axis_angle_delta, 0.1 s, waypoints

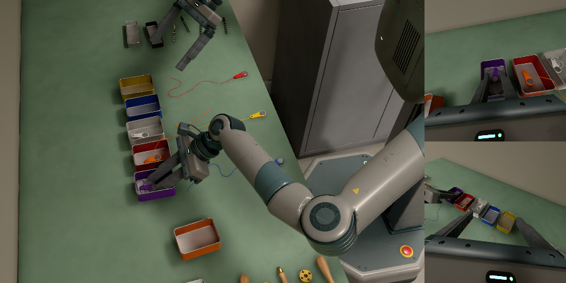R 686 -203 997, 71 33 -62, 42 -91 0, 128. L 772 122 839, 74 2 -67, 3 -100 0, 31. Camera 731 818 1896, -10 -60 -79, -98 18 -1

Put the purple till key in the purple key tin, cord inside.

right position: 0.1 -0.1 0.0; rotation: 0.22 -0.22 -0.95 0.6
left position: 0.0 0.1 0.0; rotation: -0.38 0.92 -0.01 0.2; gripper: 3.2
